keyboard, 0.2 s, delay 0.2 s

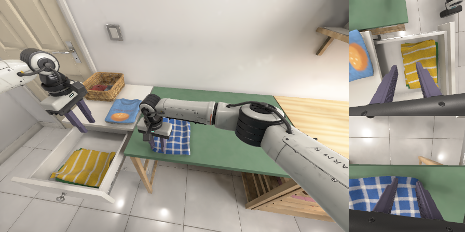R -77 531 321, 0 100 0, -96 0 27, 41. L -360 399 345, 0 100 0, -14 0 -99, 43. Base. Head 0 45. Camera 1341, 0 71 71, 100 0 0

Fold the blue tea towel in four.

R> f1 s1 q1
